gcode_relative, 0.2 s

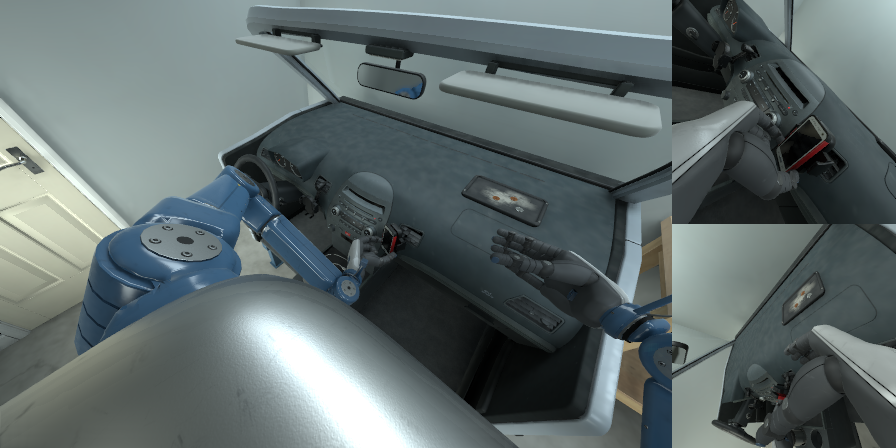R 605 -14 1220, -8 99 -11, 92 3 -39, 136, tips 21 -15 175, 30 148 177, 6 149 178, -18 150 173, -40 147 146. L 608 257 959, 87 -40 -29, -39 -91 10, 32, tips 21 -33 176, 21 -112 178, 9 -62 94, -13 -58 84, -30 -58 76. Camera 117 55 1635, 50 46 -73, 68 -73 0

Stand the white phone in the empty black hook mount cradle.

T1 G91 G1 X-0.6 Y0.4 Z0.3
T2 G91 G1 X-32.1 Y23.0 Z-0.9 A0.7 B0.1 C1.5 S17.4
T2 M100 (middle) 1.0 -0.1 -2.7
T2 M100 (ring) -0.9 -0.7 -2.4
T2 M100 (little) -0.5 -0.9 -1.9
